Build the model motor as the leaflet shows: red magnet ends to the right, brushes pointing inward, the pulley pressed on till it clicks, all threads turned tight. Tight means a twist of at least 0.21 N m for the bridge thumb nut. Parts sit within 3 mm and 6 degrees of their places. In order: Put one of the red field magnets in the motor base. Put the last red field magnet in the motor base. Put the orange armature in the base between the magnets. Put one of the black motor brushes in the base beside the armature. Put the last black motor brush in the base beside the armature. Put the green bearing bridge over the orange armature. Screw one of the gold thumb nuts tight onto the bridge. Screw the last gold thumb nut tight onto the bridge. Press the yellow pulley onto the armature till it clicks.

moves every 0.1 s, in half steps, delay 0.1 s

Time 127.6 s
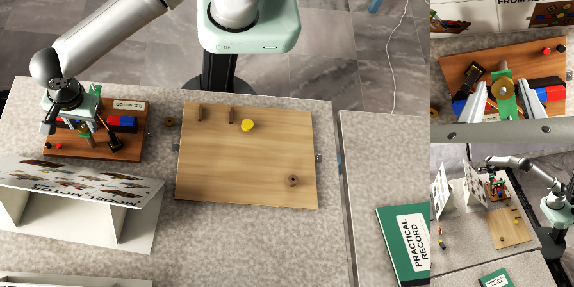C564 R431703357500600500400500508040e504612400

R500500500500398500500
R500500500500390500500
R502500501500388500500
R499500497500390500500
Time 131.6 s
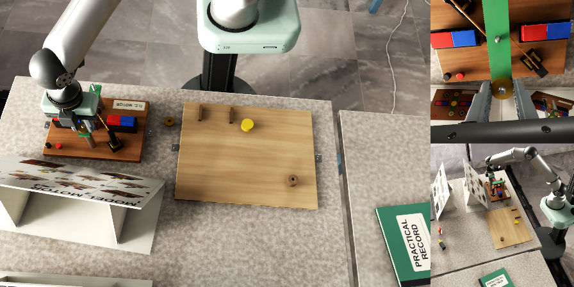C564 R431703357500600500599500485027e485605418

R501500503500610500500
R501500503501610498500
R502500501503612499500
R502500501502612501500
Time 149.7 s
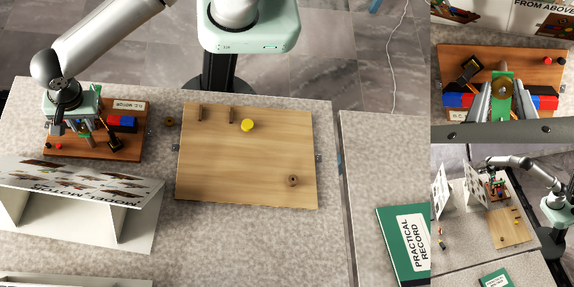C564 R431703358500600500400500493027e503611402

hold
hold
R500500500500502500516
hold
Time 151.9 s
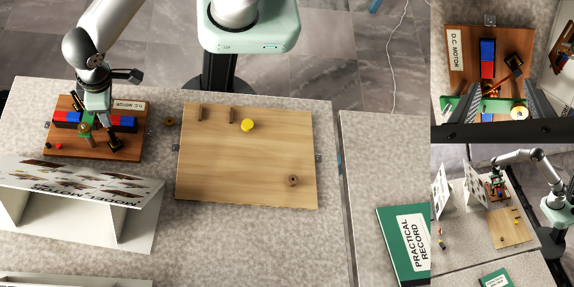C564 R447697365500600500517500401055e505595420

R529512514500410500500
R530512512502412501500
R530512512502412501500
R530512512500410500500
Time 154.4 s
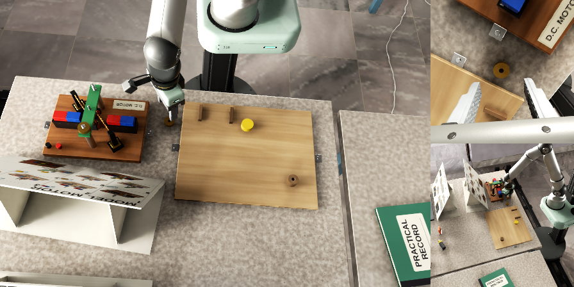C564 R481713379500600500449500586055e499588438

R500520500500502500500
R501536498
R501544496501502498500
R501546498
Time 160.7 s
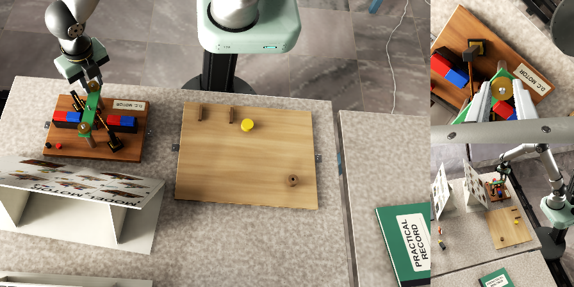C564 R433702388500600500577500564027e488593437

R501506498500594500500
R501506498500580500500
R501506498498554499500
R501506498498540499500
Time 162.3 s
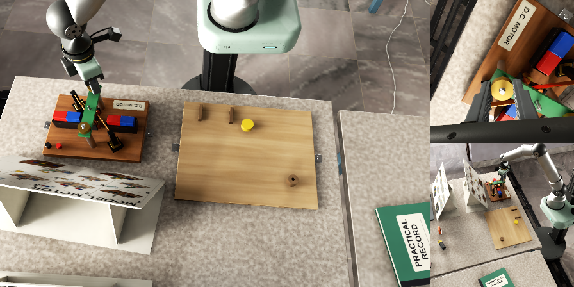C564 R433702388500600499551499414027e496593428

R499506497498598499500
R498506499498610499500
R498506499500608500500
R498506499500582500500
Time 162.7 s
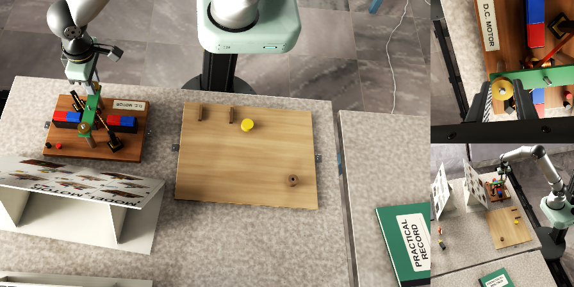C564 R433702387499600499481499402027e500594424

R498506499498554499500
R498506499500542500500
R498506499500540500500
R498506499500538500500
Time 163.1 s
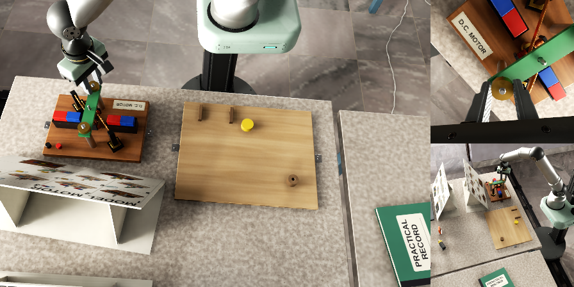C564 R433702387499600499442499418027e502595421

R498506499500538500500
R498506499500538500500
R498506499500538500500
R500506500500538500500
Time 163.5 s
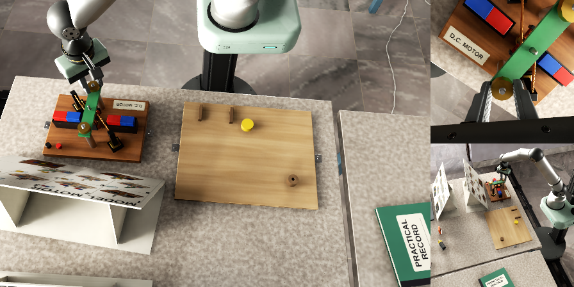C564 R433702387499600500422499438027e504596419

R500506500500540500500
R500506500500538500500
R500506500500544500500
R500506500500570500500
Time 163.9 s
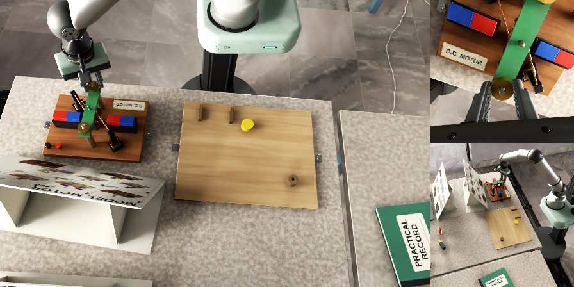C564 R433702387499600500407499463027e505597417

R500506500500596500500
R500506500500592500500
R500506500500572500500
R500506500500542500500
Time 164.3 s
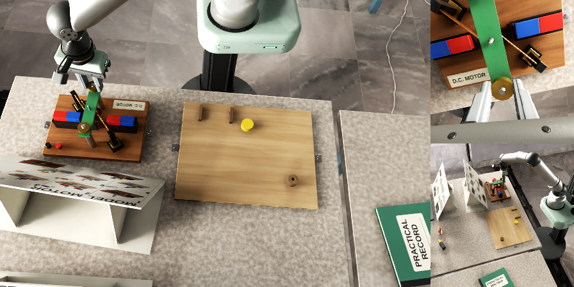C564 R433702387499600500403499525027e509600411

hold
hold
R500500500
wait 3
R500500500500500500513
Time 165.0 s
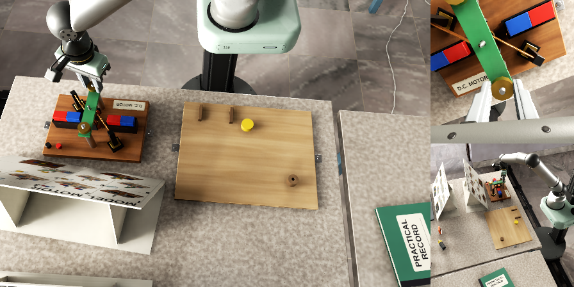C564 R433702387499600500407499537027e510601410

hold
R500500500500498500500
R500502500500478500500
R500504500498450499500
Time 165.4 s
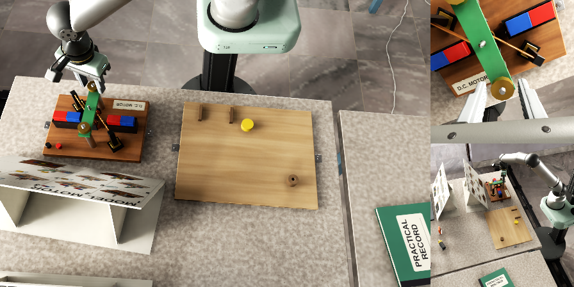C564 R433702387499600500407499536040e510601410

R500502500498422499500
R500500500500400500500
R500498500500390500500
R500498500501390498500
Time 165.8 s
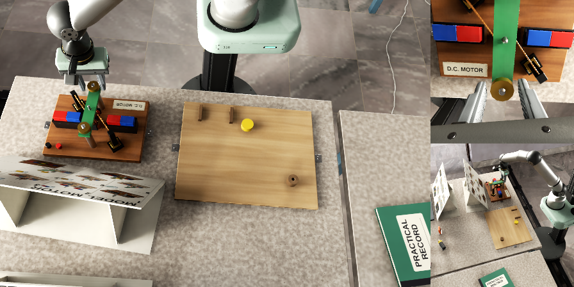C564 R433703387499600500402499480040e506598415

R500498500500390500500
R500498500500388500500
R500500500500388500500
R500500500500390500500
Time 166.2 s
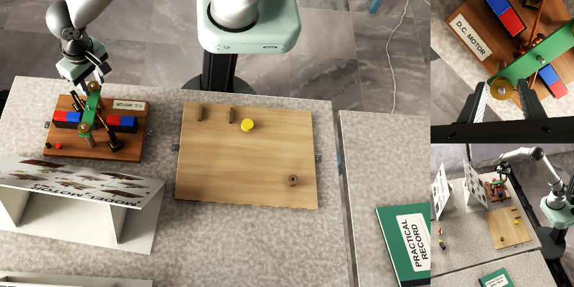C564 R433702387500600500451500413040e501595421

R500500500500390500500
R500500500500388500500
R500500500500388500500
R500500500500390500500
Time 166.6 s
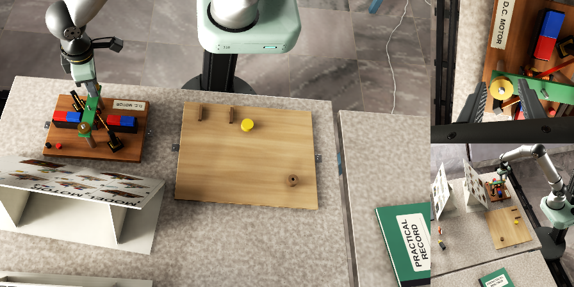C564 R433703387500600500534500406040e497594427

R500500500500390500500
R500500500500390500500
R500500500499388502500
R500500500499388502500
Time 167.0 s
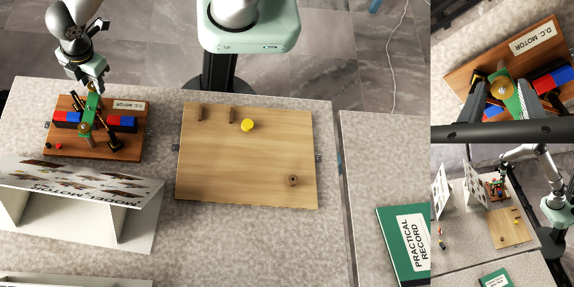C564 R433703387500600500593500464040e493593432

R500500500500390500500
R500500500500390500500
R500500500500388500500
R500500500500388500500
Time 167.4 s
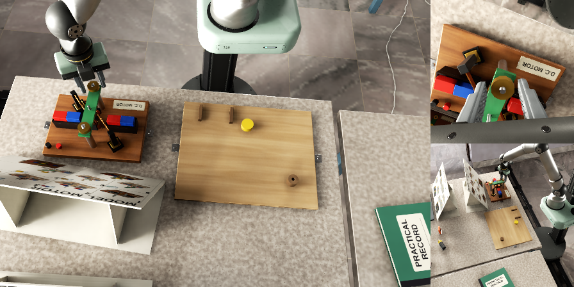C564 R433703387500600499588500547040e489592436

R500502500500390500500
R500500500500390500500
R500500500500404500500
R500500500499424502460
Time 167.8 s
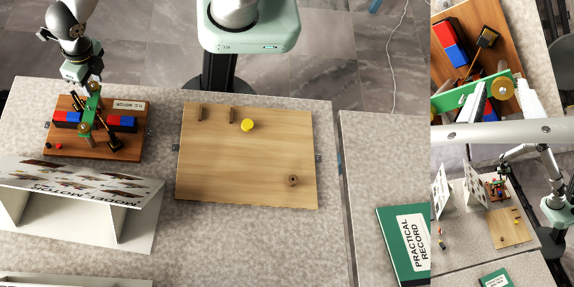C564 R433703387500600500522500597040e485593440

R500500500499456502500
R501500498500484500500
hold
hold
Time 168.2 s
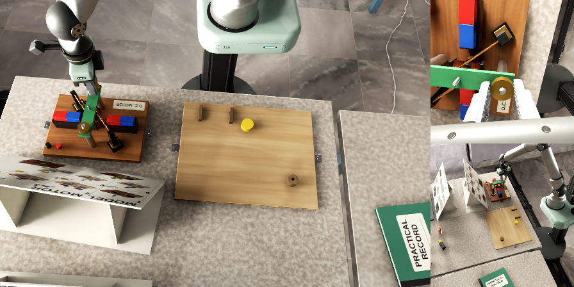C564 R433703387500600500485500599029e484593442

hold
R501500498498530499500
R501500498498562499500
R501500498500586500500
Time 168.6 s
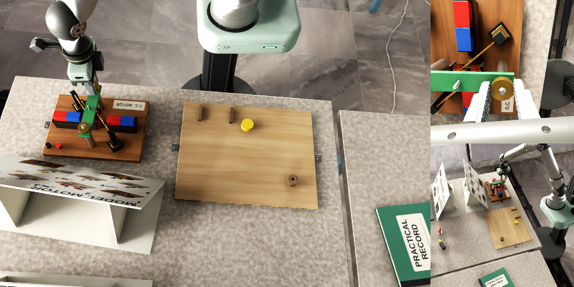C564 R433703387500600500501500600029e484593442

R501500498500602500500
R501500498498610499500
R501500498498612499500
R501500498500612500500
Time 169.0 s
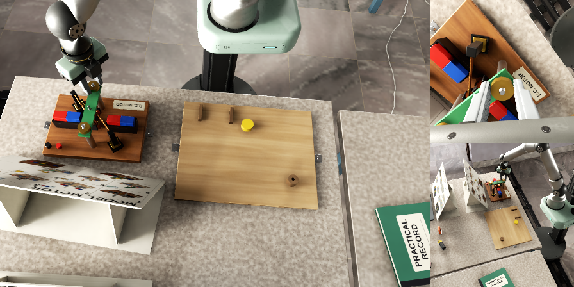C564 R433703388500600500571500571029e487593438

R501500498500612500500
R501500498500612500500
R501500498500612500500
R501500498498612499500
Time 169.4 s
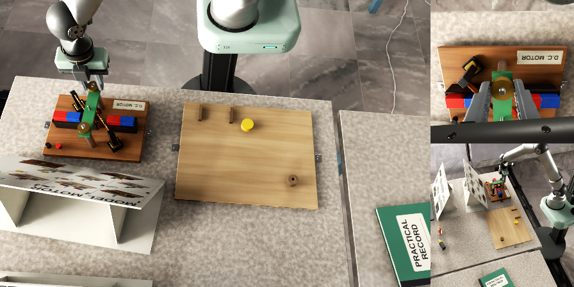C564 R433703388500600500600500492029e491593434

R499500497498612499500
R499500497500612500500
R499500497500612500500
R499500497498612499500
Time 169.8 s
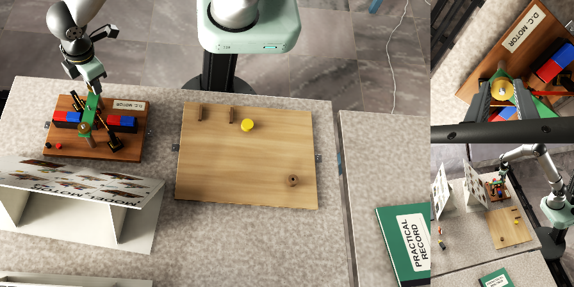C564 R433703388500600500559500420029e495593429

R499500497498612499500
R498500499500612500500
R498500499500612500500
R498500499498612499500
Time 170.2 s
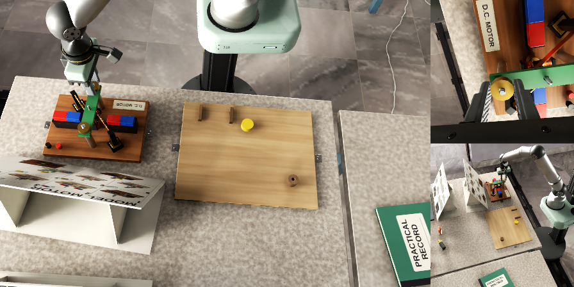C564 R433703387500600500478500403029e499595424

R498500499500612500500
R498500499500612500500
R498500499500612500500
R500500500500612500500
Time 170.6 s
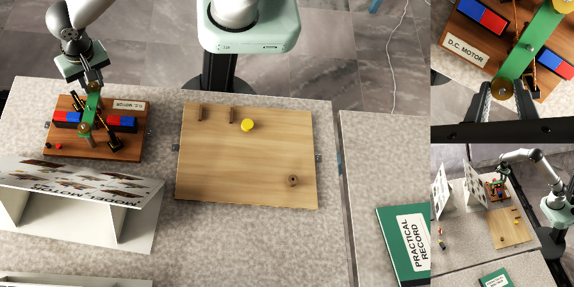C564 R433703387500600500411500454029e503597418

R500500500500608500500
R500500500500592500500
R500500500500570500500
R500500500500538500500
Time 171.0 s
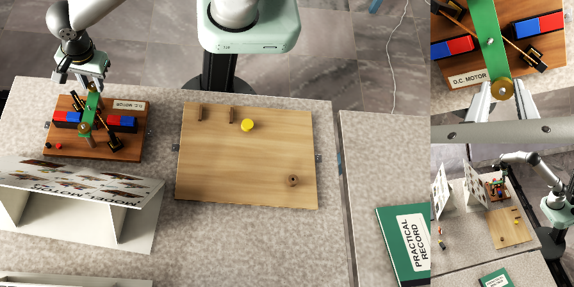C564 R433703387500600499404500527029e508600412

R500500500500512500500
hold
hold
R500500500500500500511
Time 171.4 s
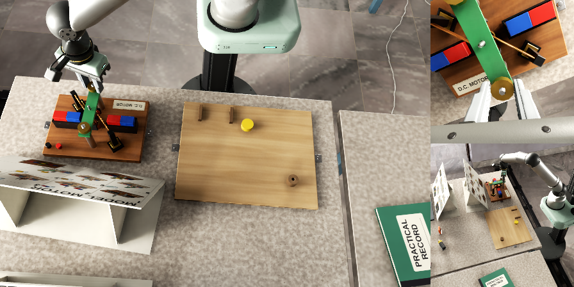C564 R433703387500600499407500537029e509601410

hold
hold
hold
R500500500500484500500
R500500500500458500500
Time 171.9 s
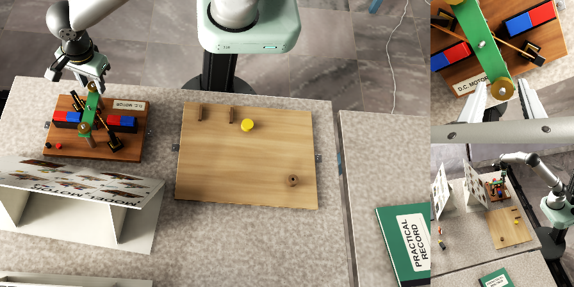C564 R433703387500600499407500537040e509601410

R500500500500430500500
R500500500500406500500
R500498500500392500500
R500498500500388500500
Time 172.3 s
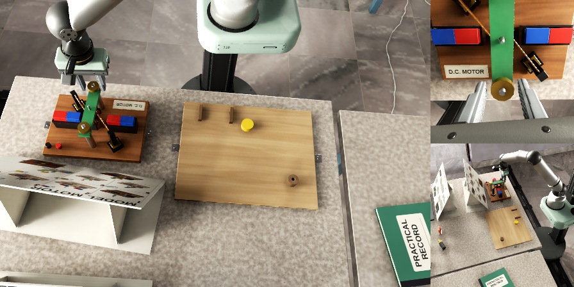C564 R433703387500600500401500487040e506599415

R500500500500388500500
R500500500500390500500
R500500500500390500500
R500500500500388500500
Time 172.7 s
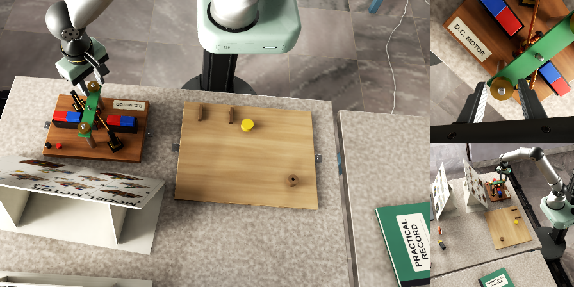C564 R433703387500600500445500417040e501596421

R500500500500388500500
R500500500500390500500
R500498500500390500500
R500500500500388500500
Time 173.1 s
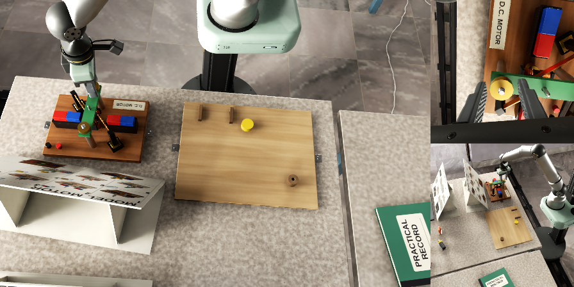C564 R433703387500600500527500404040e497594427

R500500500500388500500
R500500500500390500500
R500500500500390500500
R500500500500390500500
